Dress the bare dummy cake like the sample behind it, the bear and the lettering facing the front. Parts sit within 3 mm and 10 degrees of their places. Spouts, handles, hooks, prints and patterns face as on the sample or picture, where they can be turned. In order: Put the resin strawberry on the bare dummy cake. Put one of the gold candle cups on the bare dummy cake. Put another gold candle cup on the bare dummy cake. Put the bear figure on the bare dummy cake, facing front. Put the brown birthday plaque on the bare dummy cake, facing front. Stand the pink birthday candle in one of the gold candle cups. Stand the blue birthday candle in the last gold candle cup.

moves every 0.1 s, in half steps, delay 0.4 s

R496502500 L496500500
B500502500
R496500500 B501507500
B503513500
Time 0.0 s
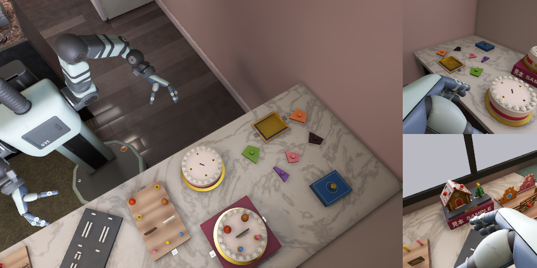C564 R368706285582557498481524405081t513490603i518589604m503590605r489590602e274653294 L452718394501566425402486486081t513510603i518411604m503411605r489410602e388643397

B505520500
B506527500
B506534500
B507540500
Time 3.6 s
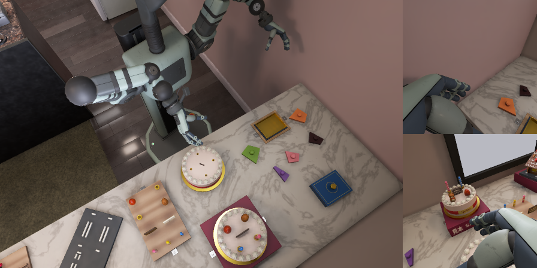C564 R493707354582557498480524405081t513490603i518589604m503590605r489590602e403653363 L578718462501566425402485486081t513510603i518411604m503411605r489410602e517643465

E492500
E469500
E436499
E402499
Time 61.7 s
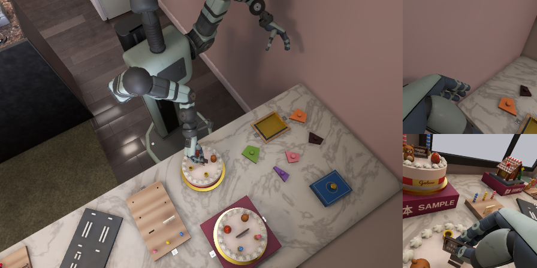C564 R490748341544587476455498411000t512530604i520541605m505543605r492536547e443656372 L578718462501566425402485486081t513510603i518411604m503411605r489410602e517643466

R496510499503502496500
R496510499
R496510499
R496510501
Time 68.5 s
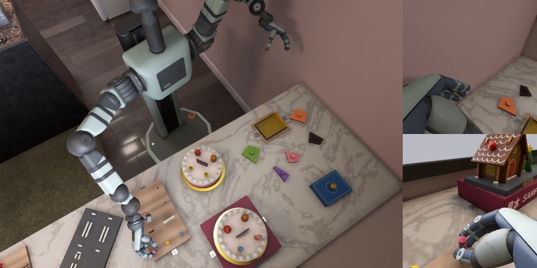C564 R443768254567565464452502412010t512529605i520552605m505551605r492534556e387696338 L578718462501566425402485486081t513510603i518411604m503411605r489410602e517643466

R501454506t502516495i499496498m499493497r500500497
R509438518t502518493i499493497m499492496
R520428532500500502500t502516494i499492497
R537434554r500500498
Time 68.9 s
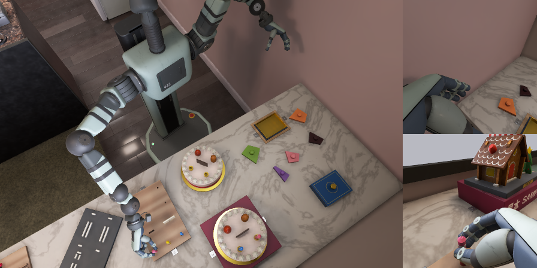C564 R443766254567565464452502412008t512529605i520550605m505550605r492534555e386695339 L578718462501566425402485486081t513510603i518411604m503411605r489410602e517643466

R550446570502500502500r500500498
R556460580501500504500r500500498
R558466582r500500498
R558474582
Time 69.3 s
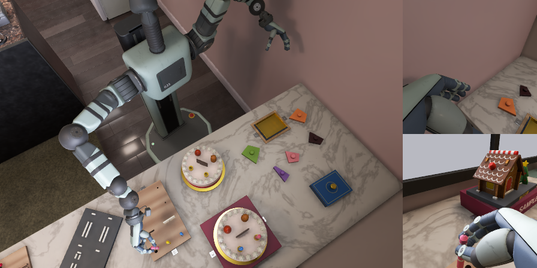C564 R446753259566566464452501413005t513533604i520550605m504549605r492534553e383689342 L578718462501566425402485486081t513510603i518411604m503411605r489410602e517643466

R557478584502498502500t501515494r500500498
R559480586
R559482584502500502500
R559486584r500501499
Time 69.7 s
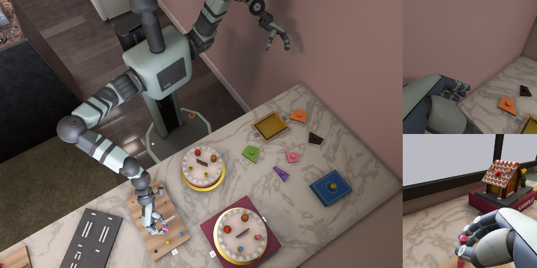C564 R457745275565567464451501413005t513533604i520550605m504549605r492534550e385680344 L578718462501566425402485486081t513510603i518411604m503411605r489410602e517643466

R561488587502500502500e589466515
R559490584502500502500
R557492584502500502500
R559492586502500502500t501514494i498492497r500501499
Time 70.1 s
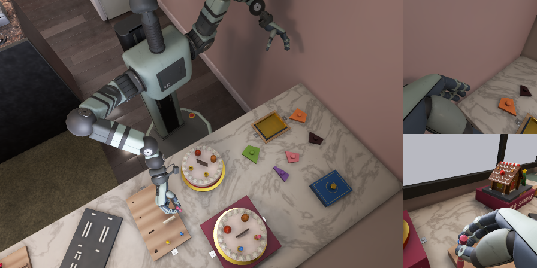C564 R469742293564569465452500412005t513533604i520550605m504549605r492534549e397671346 L578718462501566425402485486081t513510603i518411604m503411605r489410602e517643465

R557494586e603468560
R556496582502500502500e595470569
R549498572e582474574
R530508546e560490550
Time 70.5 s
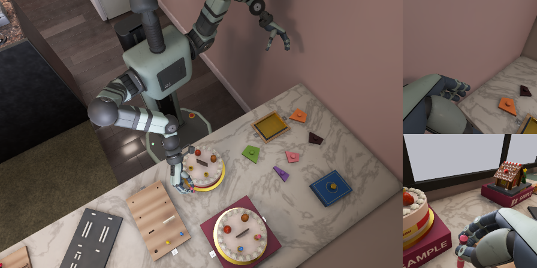C564 R482740311562570466452500412005t513533604i520550605m504549605r492535548e417664351 L578718462501566425402485486081t513510603i518411604m503411605r489410602e517643466

R510518520500500502500
R499516504
hold
hold
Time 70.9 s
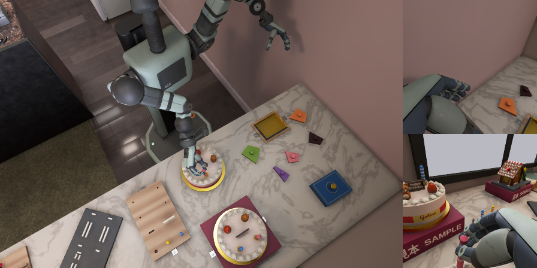C564 R493740328561571466452500412005t512533604i519550605m504549605r492536547e436658365 L578718462501566425402485486081t513510603i518411604m503411605r489410602e517643466

hold
hold
hold
hold
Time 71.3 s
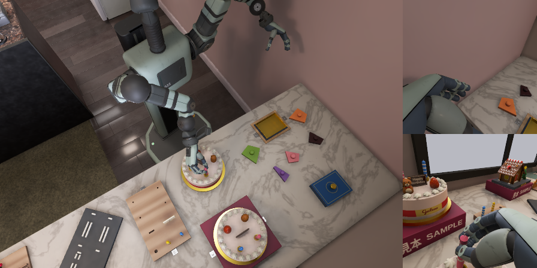C564 R494743329560572466452499413005t512533604i519550605m504549605r492536547e442658367 L578718462501566425402485486081t513510603i518411604m503411605r489410602e517643465

R496500497
hold
R496500499
Rt500514495m500492496
hold
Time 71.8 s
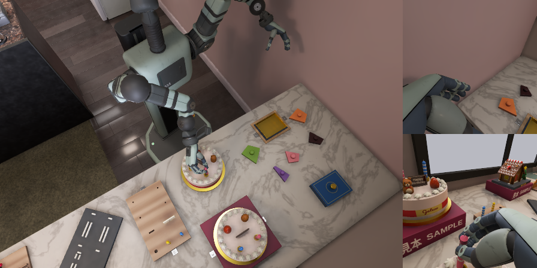C564 R494743329560572466452499412005t512533604i519550605m504549605r492536547e441658367 L578718462501566425402485486081t513510603i518411604m503411605r489410602e517643466

R498500502
R498504502499500504500
R498506502497500506500
R498506502497500506500
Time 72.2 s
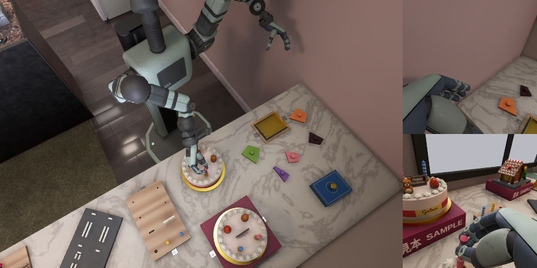C564 R494743329560572466452499412005t512532604i519550605m504549605r492536547e441658367 L578718462501566425402485486081t513510603i518411604m503411605r489410602e517643466

R499506504497500506500
R497506504497500506500e519504516
R497508504497500506500e521500520
R498508502e517500517
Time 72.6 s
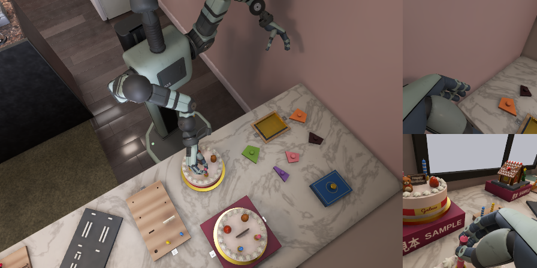C564 R494744329558573465452497412005t512532604i519550605m504549605r492536547e443659368 L578718462501566425402485486081t513510603i518411604m503411605r489410602e517643466

R498508502e512502510
R498508500
R496510499
R496510499
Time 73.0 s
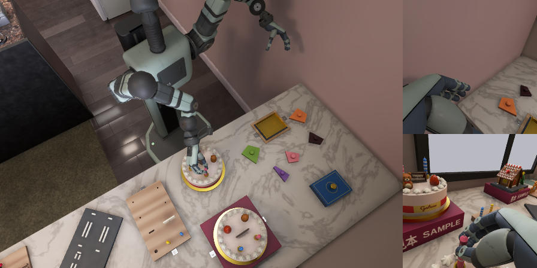C564 R494746329555575464452493413005t512532604i519550605m504549605r492536547e446659371 L578718462501566425402485486081t513510603i518411604m503411605r489410602e517643466

R496512501
R498514502
R498514500
R498514500
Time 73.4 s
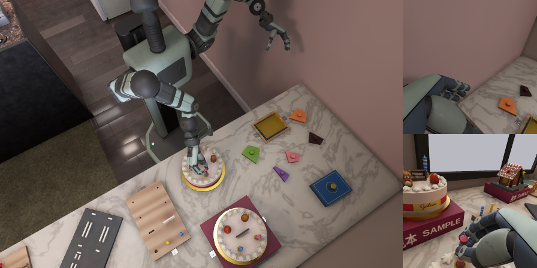C564 R494747329556575463452493413005t512532604i519550605m504549605r492536547e448660372 L578718462501566425402485486081t513510603i518411604m503411605r489410602e517643466

R498516500
R498516500
R498500500500500500500
R498498500502500500500
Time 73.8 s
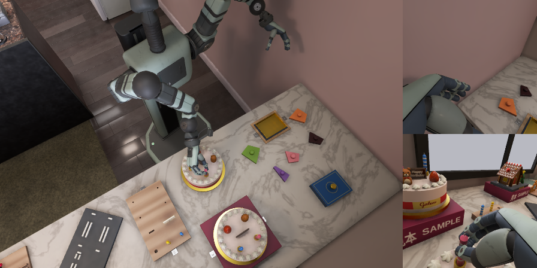C564 R494749329556574463452493413005t513532604i519550605m505549604r492536547e449661372 L578718462501566425402485486081t513510603i518411604m503411605r489410602e517643465

hold
hold
hold
hold
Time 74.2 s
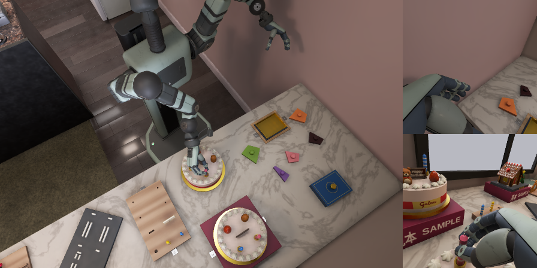C564 R494749329556574463452492413005t513532604i519550605m505549604r492536547e450662372 L578718462501566425402485486081t513510603i518411604m503411605r489410602e517643465

R498500502t499512496i499493498m500494498
Rt499505498i500497499m500497499
Rt500499500i500501500m500501500
hold
Rm500501500
R496496501t500499500i500501500m500501500
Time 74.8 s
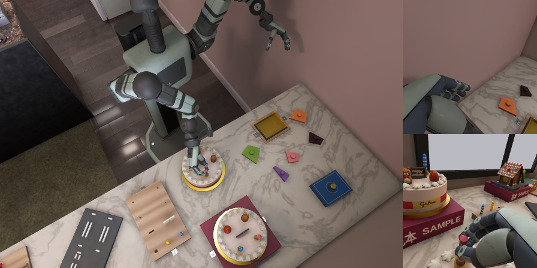C564 R494749329556575463452493413005t512532604i519550605m505549604r492536547e450661371 L578718462501566425402485486081t513510603i518411604m503411605r489410602e517643465

R493484503t500498500i500502500m500503500
R491468504t500492500i500507500m500507500r500499502
R484448507t500491500i500507500r500499504
R471436505500502498500t500493500r500498505
R444452481501506496500i500502500m501502500r500499505
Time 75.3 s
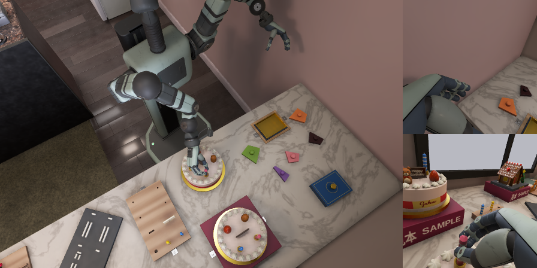C564 R494749329555575463452493413009t513530604i520552605m505551605r492536547e449661372 L578718462501566425402485486081t513510603i518411604m503411605r489410602e517643465

R419478454499512494500i500499500r500499504
R408498436499514494500r500500503
R409510430499516494500
R416518425499516494500e439520444
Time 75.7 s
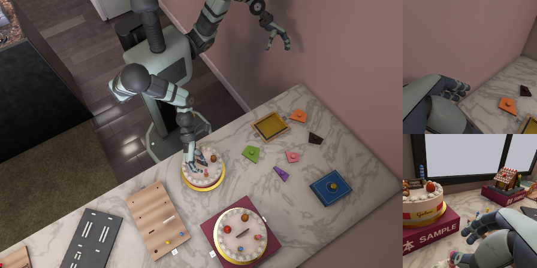C564 R490738330556574463451493413024t512522604i520559605m505557605r492534551e442654374 L578718462501566425402485486081t513510603i518411604m503411605r489410602e517643466

R423524422497514493500r500500501
R430532418497516493500
R443540414499516494500
R462550409499516494500
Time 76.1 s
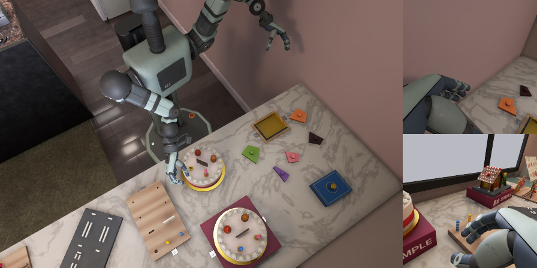C564 R471738316555572457442495419024t512521604i520558605m506558605r492534555e428653367 L578718462501566425402485486081t513510603i518411604m503411605r489410602e517643465

R483558409497514493500
R506566416497514493500
R525568423497514493500
R539566434499510496500
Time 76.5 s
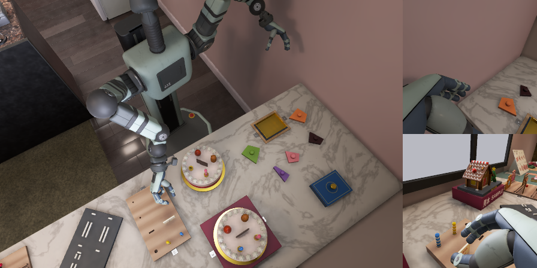C564 R458745297553569450433498426024t512521604i520558605m506558605r492534556e417660355 L578718462501566425402485486081t513510603i518411604m503411605r489410602e517643466

R545558445498506498500
R536542460
R523528474
R510512488500500498500
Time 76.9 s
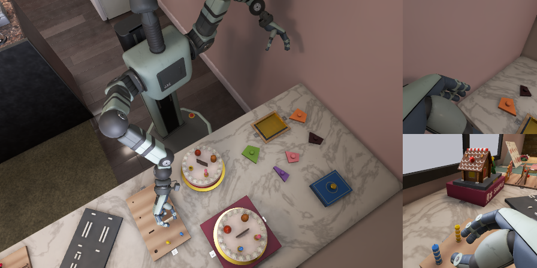C564 R461760279551565444426500433024t512521604i520558605m506558605r492534556e422674345 L578718462501566425402485486081t513510603i518411604m503411605r489410602e517643466

hold
hold
hold
R500502500t500501500m500499500
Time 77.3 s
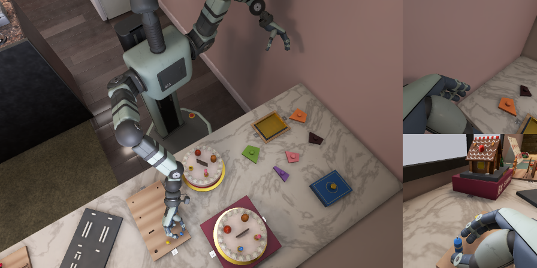C564 R468769271550565443425500434024t512521604i520558605m506558605r492534556e432685342 L578718462501566425402485486081t513510603i518411604m503411605r489410602e517643466

R502504498t500505500i500496500m500496500
R502504500
Rm500496500
Rt500504500i500496500m500496500
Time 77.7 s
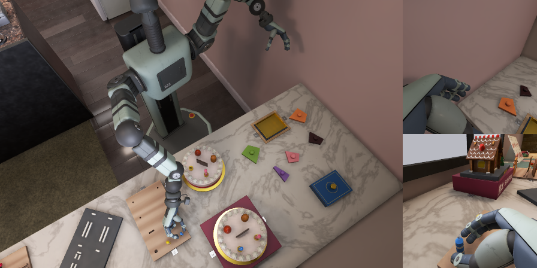C564 R468768271551565443425501434024t512521604i520558605m506558605r492534556e432686342 L578718462501566425402485486081t513510603i518411604m503411605r489410602e517643466

Rt500504500i500496500m500496500
Rt500504500m500496500
R500496502t500504500i500496500m500496500
R500490502t500504500i500496500m500496500
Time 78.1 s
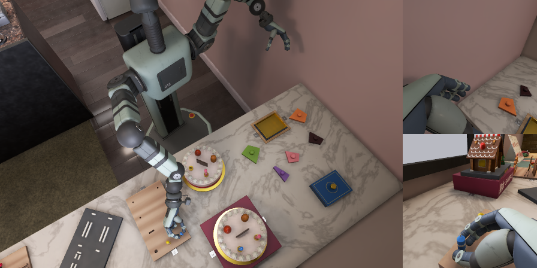C564 R469769271551565443425501434015t513526604i520554605m506554605r492534556e433687342 L578718462501566425402485486081t513510603i518411604m503411605r489410602e517643466

R498482502t500499500i500497500m500495500
R498468502t501506498m500498499r500500499
R498456502500498500500t501513495i499496498m499496497r500500498
R499444508500486502500t502520492i499494497m499495496r500500497
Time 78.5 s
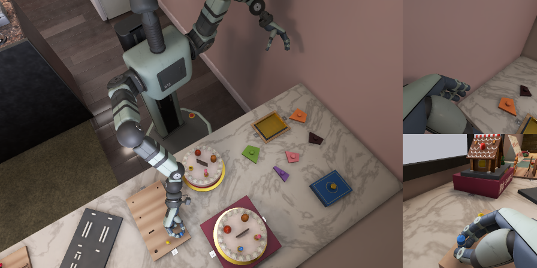C564 R469769271551565443425501434008t513529605i520550605m506549605r492534556e433687342 L578718462501566425402485486081t513510603i518411604m503411605r489410602e517643466

R497442516500472502500t502517493
R500444531500466502500t502516494i498492497m500493497r500500498
R502450545500464502500m500492497r500500498
R506458556500464502500t502514495i498491497r500500498
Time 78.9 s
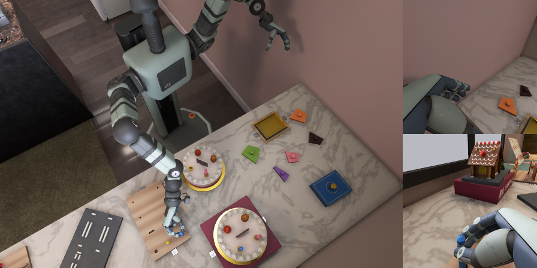C564 R469762271551565444426501433006t513531604i520549605m505548605r492534554e431682343 L578718462501566425402485486081t513510603i518411604m503411605r489410602e517643466

R507466560502464502500r500500498
R509472563502464502500
R508476565500464502500r500500498
R508480567500464502500
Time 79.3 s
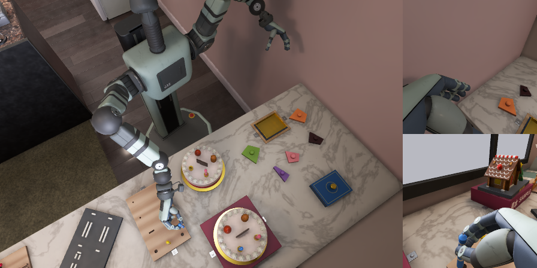C564 R469750279562566458445499417005t513532604i519550605m506549605r492534552e418670346 L578718462501566425402485486081t513510603i518411604m503411605r489410602e517643466

R507482569500462502500e435494512
R507484569500462502500r500501498e437500510
R508486567502464502500e445502512
R510488567502464502500
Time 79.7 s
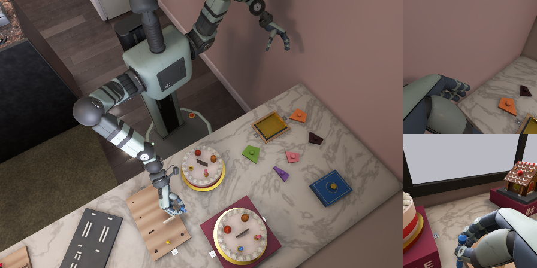C564 R472745293570567475468499405005t513532604i520550605m506548605r492534550e406663351 L578718462501566425402485486081t513510603i518411604m503411605r489410602e517643466

R511490569500462502500
R509492569500462502500r499501500
R509492569500464502500
R510494567499464504500
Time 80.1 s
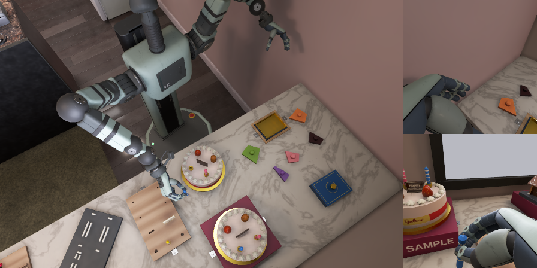C564 R473742307573568495494499400005t513532604i520550605m506548605r492535548e393662354 L578718462501566425402485486081t513510603i518411604m503411605r489410602e517643466

R510494567499464504500
R510494563502464502500
R508498552502464502500
R505510529500472502500
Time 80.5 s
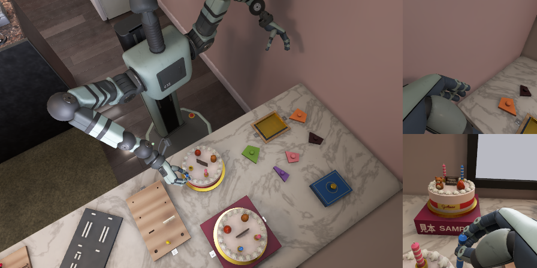C564 R476740322570570514521498402005t513532604i520550605m506548605r491535547e384664356 L578718462501566425402485486081t513510603i518411604m503411605r489410602e517643466

R500520510500480502500
R498516502
R498506500
hold
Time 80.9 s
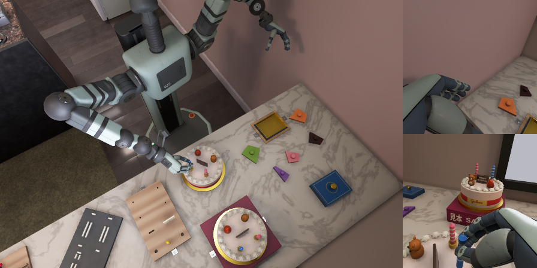C564 R477740335563571532546499411005t513532604i520550605m506548605r491536547e381665357 L578718462501566425402485486081t513510603i518411604m503411605r489410602e517643465

hold
hold
hold
R500498502
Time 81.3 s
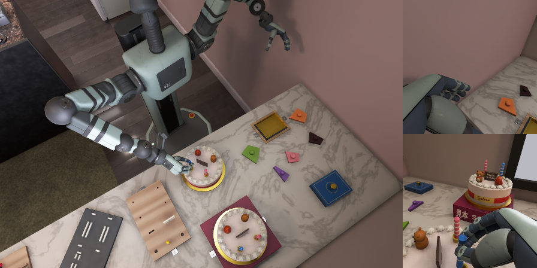C564 R477743335560571536551500414005t513532604i520550605m506548605r491536547e380667355 L578718462501566425402485486081t513510603i518411604m503411605r489410602e517643465

hold
hold
R500498502
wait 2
R496506501494498499500
R492512500488498500500
R494510501490500500500t501514495m499492496r500501499
R496502501
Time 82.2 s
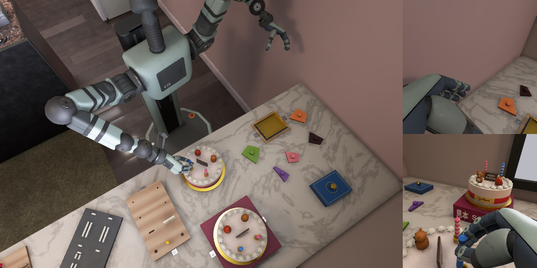C564 R478743335560571536551500414005t513532604i520550605m506548605r491536547e381667355 L578718462501566425402485486081t513510603i518411604m503411605r489410602e517643465

hold
hold
hold
R500500502500500498500
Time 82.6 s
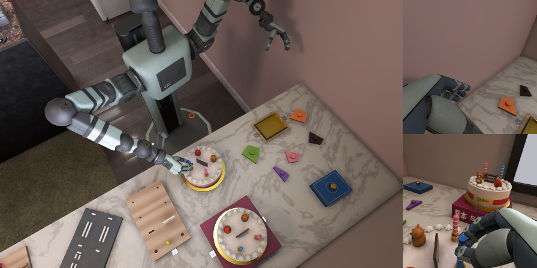C564 R477745335560573532552495415005t513531604i520550605m506548605r491536547e380669354 L578718462501566425402485486081t513510603i518411604m503411605r489410602e517643465

R500504502
R500508502500500498500
R500510502
R500510502
R500510502
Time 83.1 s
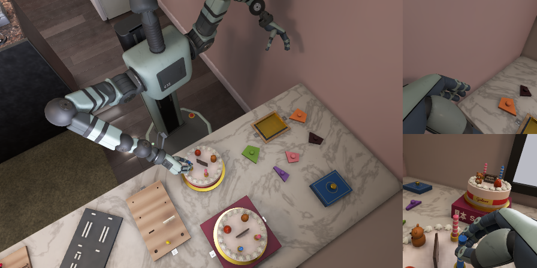C564 R477745335560573532552495415005t512531604i519549605m505548605r491537546e380669354 L578718462501566425402485486081t513510603i518411604m503411605r489410602e517643465

R500510502
R498510502
R498512502
R498512502
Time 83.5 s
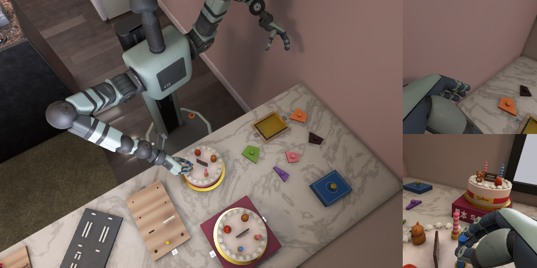C564 R477747335561572532552494415005t512531604i519549605m505548605r491537546e380671352 L578718462501566425402485486081t513510603i518411604m503411605r489410602e517643465

R500512502
R500514502
R500500500500500500500
R498498502
